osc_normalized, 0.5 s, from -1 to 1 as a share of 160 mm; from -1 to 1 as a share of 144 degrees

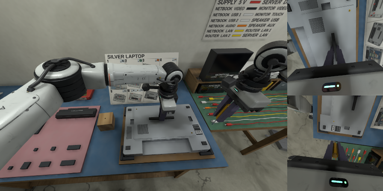R 398 -315 963, 0 0 -100, 100 5 0, 17. L 450 -92 881, 0 0 -100, 100 5 0, 11. Base. Head 0 45. Camera 151 0 1335, 71 0 -71, 0 -100 0

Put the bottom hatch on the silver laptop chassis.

[0.000, 0.000, 0.000, 0.000, 0.000, 0.000, 1.00, -0.002, 0.010, -0.005, 0.000, 0.000, 0.000, 1.00, 0.000, 0.000, 0.000, 0.000, 0.000]
